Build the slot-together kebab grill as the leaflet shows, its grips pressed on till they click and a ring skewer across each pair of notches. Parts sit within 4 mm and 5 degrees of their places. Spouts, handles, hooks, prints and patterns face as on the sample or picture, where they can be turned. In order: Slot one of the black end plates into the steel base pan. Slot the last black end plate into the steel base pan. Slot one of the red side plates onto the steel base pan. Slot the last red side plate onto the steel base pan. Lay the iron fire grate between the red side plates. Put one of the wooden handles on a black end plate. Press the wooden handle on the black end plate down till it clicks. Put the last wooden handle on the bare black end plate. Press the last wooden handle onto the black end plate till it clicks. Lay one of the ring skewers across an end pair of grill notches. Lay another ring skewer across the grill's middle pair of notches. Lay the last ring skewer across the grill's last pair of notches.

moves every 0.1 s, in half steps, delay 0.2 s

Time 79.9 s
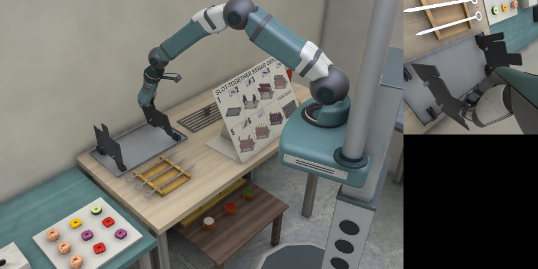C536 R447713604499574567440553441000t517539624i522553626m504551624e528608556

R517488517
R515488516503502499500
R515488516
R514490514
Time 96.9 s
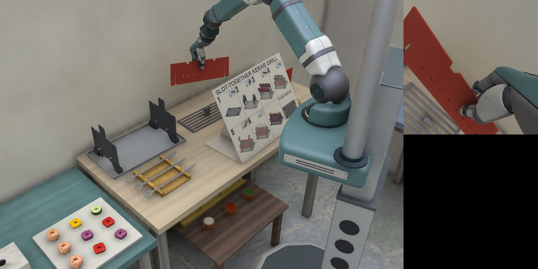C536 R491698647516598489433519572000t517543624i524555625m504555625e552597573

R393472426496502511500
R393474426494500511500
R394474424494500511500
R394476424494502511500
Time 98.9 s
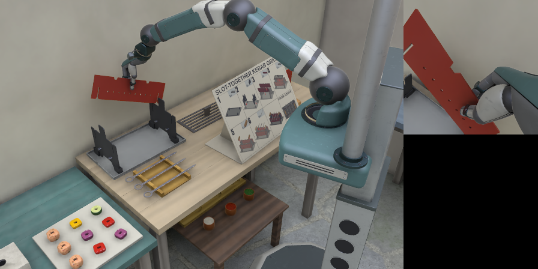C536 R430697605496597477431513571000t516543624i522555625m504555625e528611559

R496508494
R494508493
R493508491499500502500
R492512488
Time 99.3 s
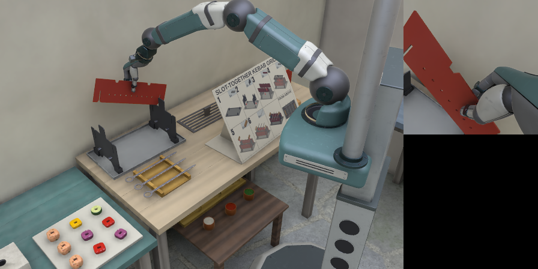C536 R430699605495597477431513571000t516543624i522555625m504555625e527612559

R492512488499500502500
R492512488
R492512488499500502500
R494512487497502501500
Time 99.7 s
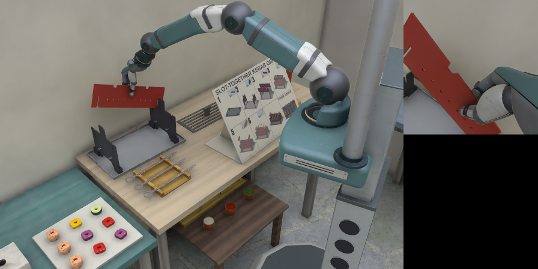C536 R428703603494597477431513571000t516543624i522555625m504554625e526614559

R494514487
R493514489499500502500
R495514490
R495514490499500502500
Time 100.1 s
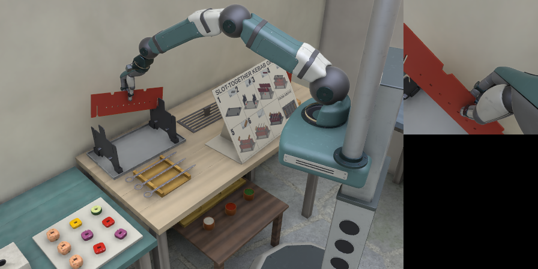C536 R426707600494597476431513571000t515542624i522555625m504554624e524617559

R495514490
R495514490
R496506492499502502500
hold
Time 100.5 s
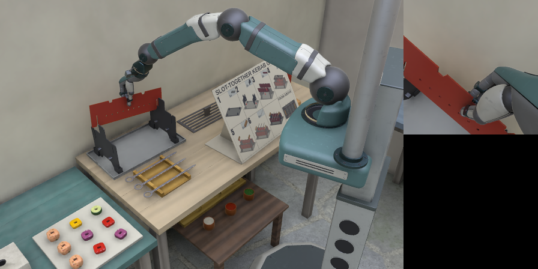C536 R425712598493597475431513571000t515542624i521555625m504554624e523619558

R501492498499500502500
R501492498
hold
hold
R500492496i498483492
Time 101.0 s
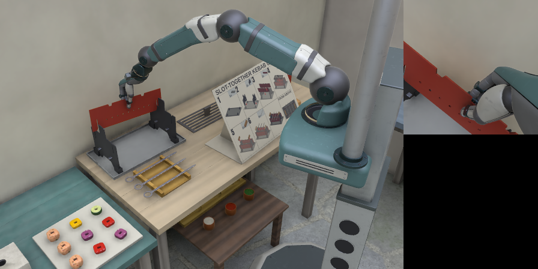C536 R425713598493597475431513571000t514542624i521555625m504554624e523619558

R500490496
hold
hold
Rt504523489i503484493
hold
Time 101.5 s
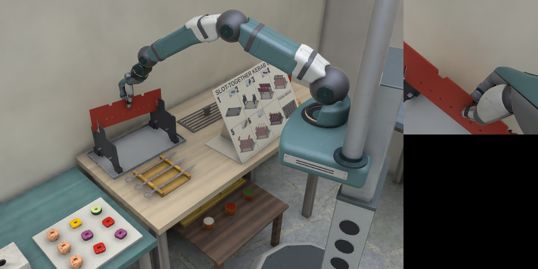C536 R424712597492597475431513571000t512542624i517554625m504554625e523619558

hold
R498492499499502502500
R498496499
R497500497499502502500
R498504493499500502500
R496506492
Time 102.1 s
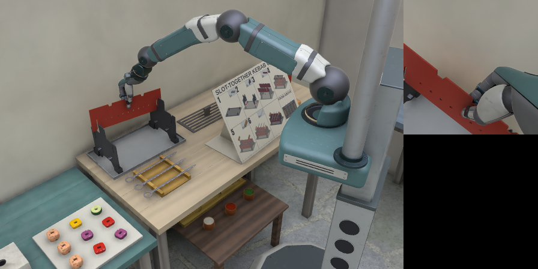C536 R424713598491596475432513572000t512542624i518554625m504554625e522620558

R498508495
R499514497
R498520499
R500522500
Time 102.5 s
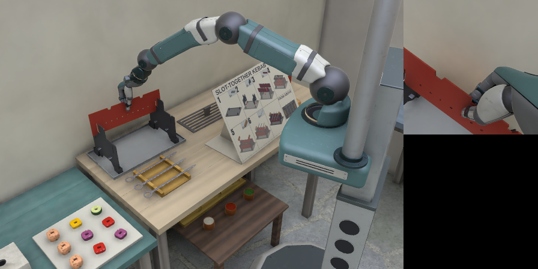C536 R423716596491596475431513572000t512542624i518554625m504554624e521622558

R499520502
R499514504
R496508505
R493502508
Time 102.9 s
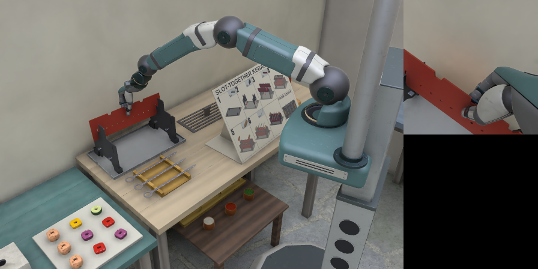C536 R423721597491596475431513572000t513542624i518554625m504554624e520626559

R490498511
R489498513500500500500t504524489m501493496
R489502513
R489502513
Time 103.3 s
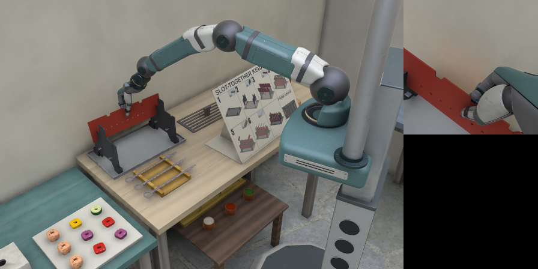C536 R421722599491596475432512572000t513541624i518554624m504553624e519629560

R490496509
hold
hold
hold
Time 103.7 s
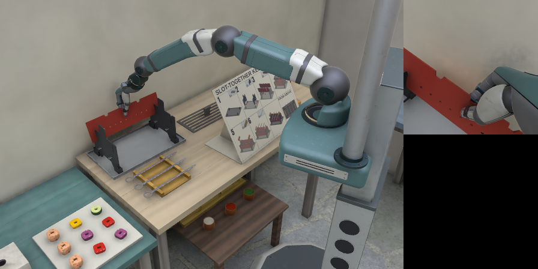C536 R419723601492596475432513572000t513541624i518554625m505553624e518633560

hold
hold
R502494501503498503500
R502496501504498506500
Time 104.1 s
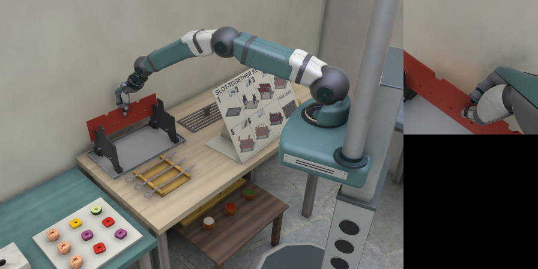C536 R419723601491596475432512572000t513542624i518554624m505554624e518633560

R502496501505498508500
R503498499
R503502499
R500506500
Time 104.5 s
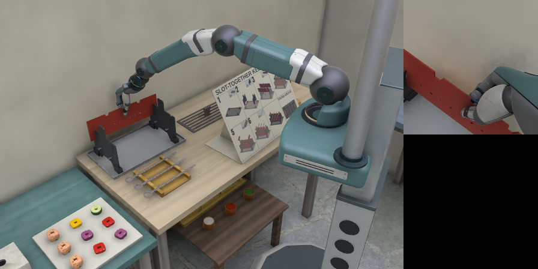C536 R419724601488597478430507571000t513542624i518554624m505554624e519631560

R500506500
R500508500
R500506500
R502508501
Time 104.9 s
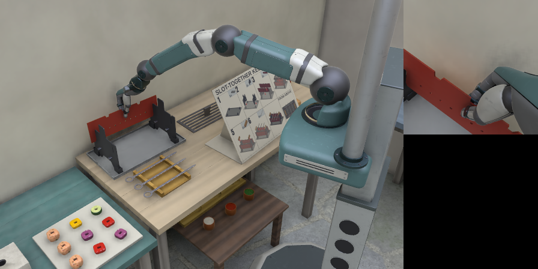C536 R419726601488597478430507571000t513541624i518554624m505554624e519633560

R500506500t505525489m500493498
R500506500
R501504498
R503504499
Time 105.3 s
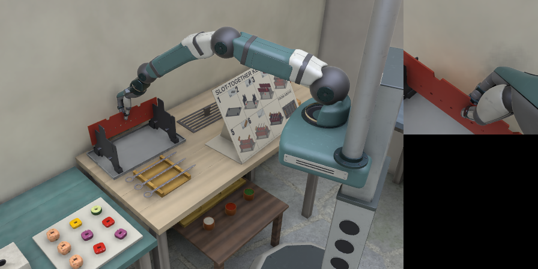C536 R419729601488597478430507571000t513541624i518554624m505554624e518634561

R502504501
R500504500
R500504500
R501504498
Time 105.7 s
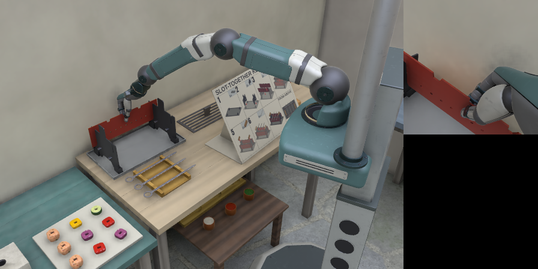C536 R419731601488597478430507571000t514541624i518554624m505554625e518636561

R500502500
R500500500
R500498500
hold
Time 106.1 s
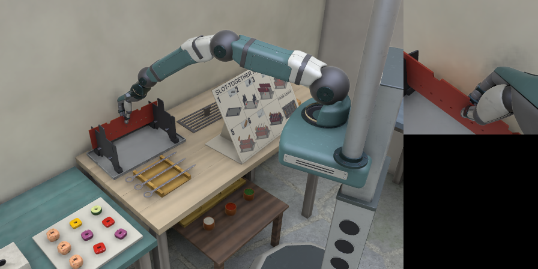C536 R419733601488597478430507571000t514541624i518553624m505553625e518637561

hold
R501500498t502514495i502491497m500496498
Rt500501500i500499500m500499500
Rt500498500i499502500m500502500
R501500498500500500500t500497500i499504500m500504500
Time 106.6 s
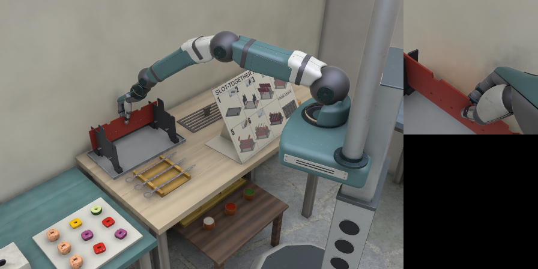C536 R419733601487597478430507571000t514540625i519554625m504554625e518637561

Rt500490499i499510500m500509500
Rt501488499i501511500m500510500
Rt501492499i502506500m500507500
Rt501497500
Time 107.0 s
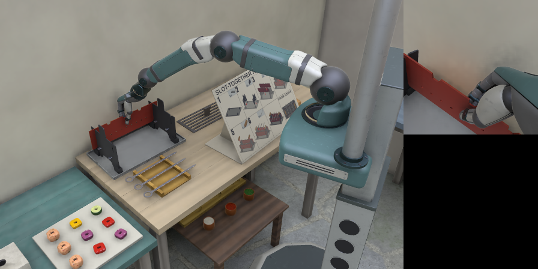C536 R419733601487597478430507571015t514532624i518562625m504561625e518637561

Ri502500501
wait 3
R500496500
R500490500
R502478501
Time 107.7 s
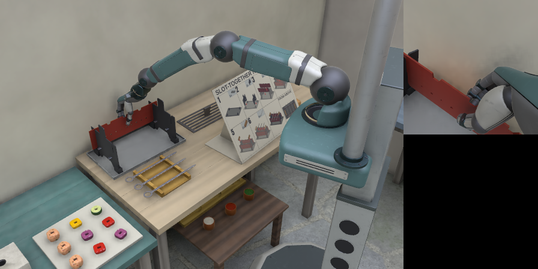C536 R419733601487597478430507571021t515529624i521565626m504564625e518637561

R502460501
R500458500
R500474500
hold
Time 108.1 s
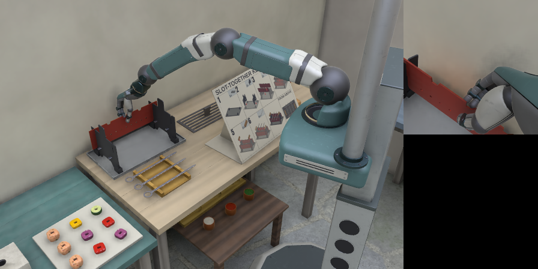C536 R419727601487597478430507571021t515529624i521565626m504564625e519632560

hold
hold
hold
hold
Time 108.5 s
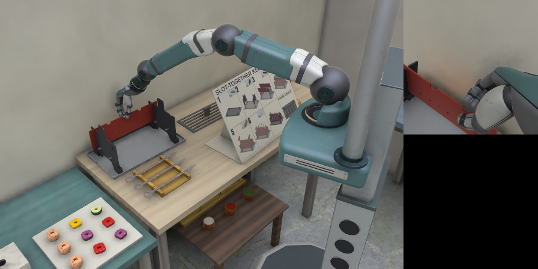C536 R419725601487597478430507571021t515529624i521565626m504564625e519632560

R499502502
hold
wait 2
R504482501
R509464505
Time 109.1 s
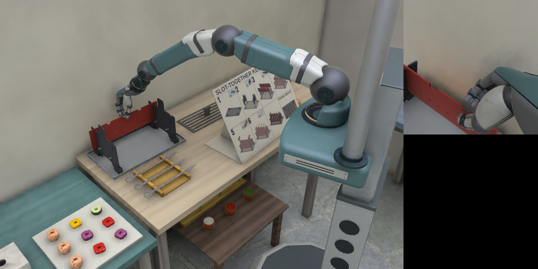C536 R419726601487597478430507571021t515529624i521565626m504564625e519632560

R523446513501500498500
R541440522502500494500
R568442536505500493500
R591452549506500489500t501498500i500502499m500502500
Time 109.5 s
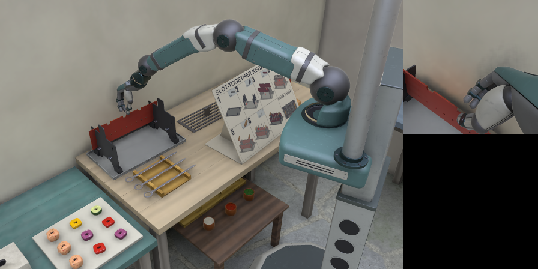C536 R422717603488597479431507572021t515529624i521565626m504564625e522623561

R608466559505500487500
R613480563505500487500i500501500
R613492563505500487500
R615500564504500484500
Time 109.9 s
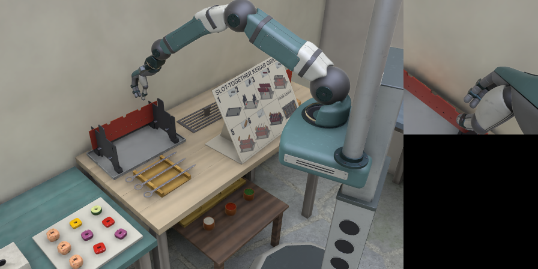C536 R442709613495598482431509572024t515528624i521566625m504566625e533609564

R614506566504500484500
R616508567504500484500
R617512565503500486500
R615514564503500486500
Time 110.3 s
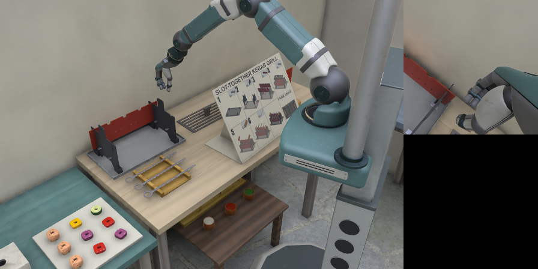C536 R466709627504599486432513572024t515527624i521566625m504566625e542602569

R614518566501498485500
R614520566501498485500
R616522567501500485500
R616522567500500487500
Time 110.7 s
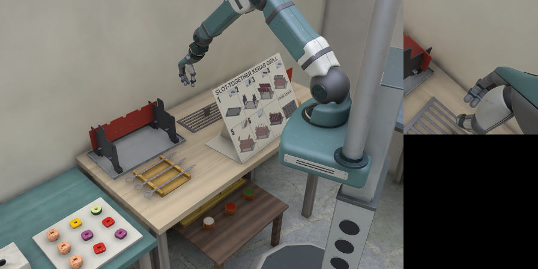C536 R490712640514598488434519572024t515527624i521566625m504566625e551601576

R614522566499498487500
R615522564499498487500
R615522564499498487500
R615522564498498489500
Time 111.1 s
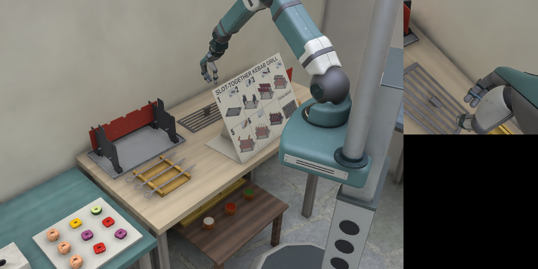C536 R513717653524596487435525572024t515527624i521566625m504566625e559603584

R617522565498500489500
R617522565498500489500
R617522565495498490500
R615522564495498490500
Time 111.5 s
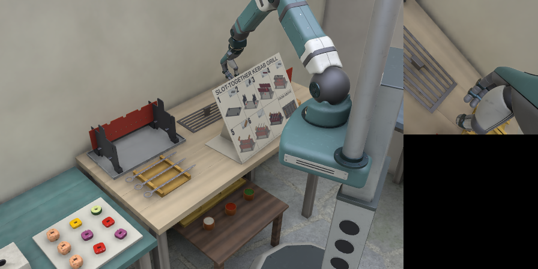C536 R537721666532594486437532571024t515527624i521566625m504566625e568608592

R613522563495498492500
R608522559495498492500
R594518552496498494500
R576516541498498495500
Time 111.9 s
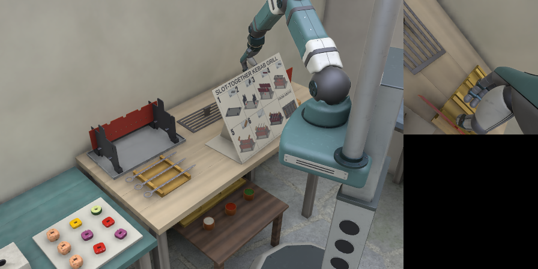C536 R561726679539591482439539569024t515527624i521566625m504566625e578618600

R555510529497498497500
R537506520499498497500
R521502512
hold
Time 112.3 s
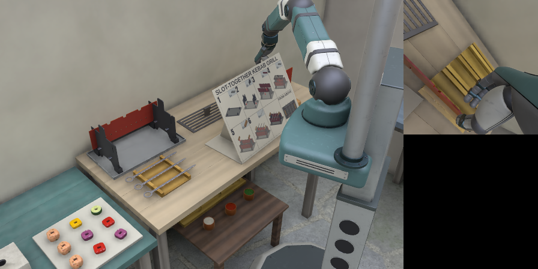C536 R576729687542589480439543567024t515527624i521566625m504566625e583626604

R500500500500500500500
hold
R500500500
R501502498
R501512496
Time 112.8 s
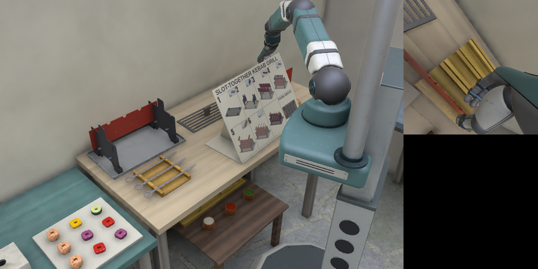C536 R577729688542589481439543567024t515527624i521566625m504566625e584627604

R501522496
R501532498
R501536498
R500536500
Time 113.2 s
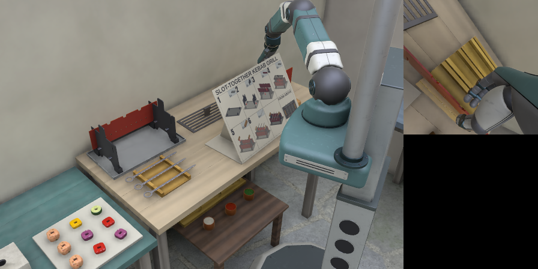C536 R577734687542589481439543567024t515527624i521566625m504566625e584629605

R500536500
R500532500
R500526500
R500514500
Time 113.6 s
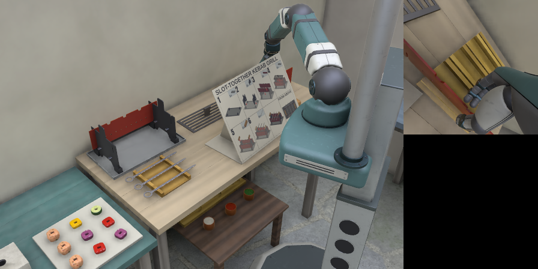C536 R577741687542589481439543567024t515527624i521566625m504566625e584634606

hold
hold
Rt500505500i500495500m500496500
hold
Ri500494500m500496500
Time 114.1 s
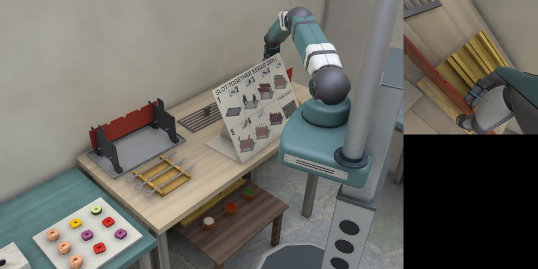C536 R577742687542589481439543567023t515528624i521565626m504566625e584635607

Rt500504500i500494500m500496500
Rt500504500i500494500m500496500
Ri500494500m500496500
Rt499504500i500494500m500496500
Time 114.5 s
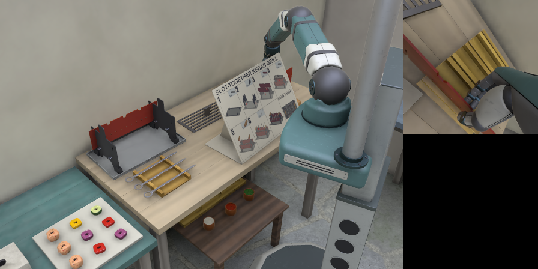C536 R577742687542589481439543567011t516533624i521558626m504560625e584635607

Rt499504500i500497500m500496500
Rt500499500i500499499m500496500
Rm500496500
Rm500495500
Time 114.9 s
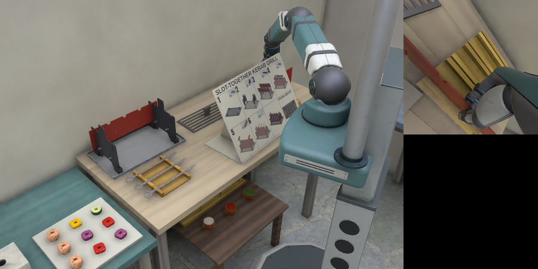C536 R577742688542589481439543567005t515536625i521556626m504556625e584635607

Rt500502499i500497499m500501500
Rt501513496i500492497m500499498
Rt502522492i499486495m500496497
Rt503526489i499482492m500492496
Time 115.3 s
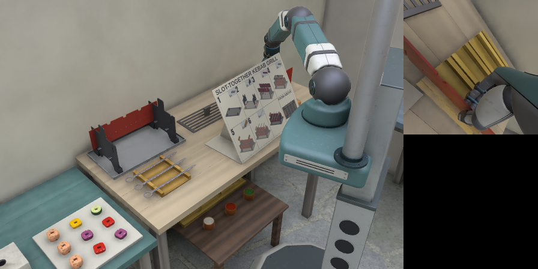C536 R577742688542589481439543567004t515536624i521554625m504554625e584635607

Rt502522491
Rm501491496
Ri503482492
hold
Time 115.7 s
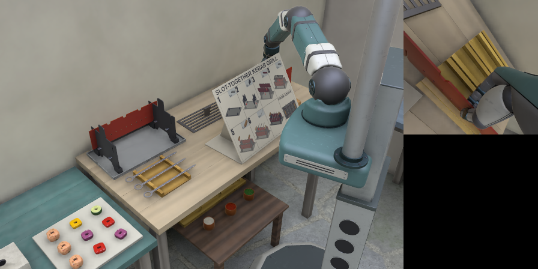C536 R577742688542589481439543567000t514540623i516554625m504554625e583635607

hold
hold
R504484495t502523489i498481491m499491495
R502466494t502524489
